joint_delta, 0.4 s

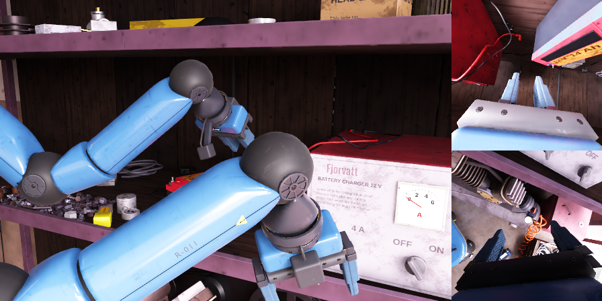R joints 8 30 91 20 -99 104, 671 -224 917, 40 28 -87, 90 -31 31, 94. L joints -21 39 91 -42 -95 41, 710 137 1050, 62 48 -62, -61 79 0, 32. Torso joints 609. Camera 401 -655 1216, 32 93 -21, 95 -32 0

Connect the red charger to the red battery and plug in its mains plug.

R500503504500493502500 L500540513495461465500 T458
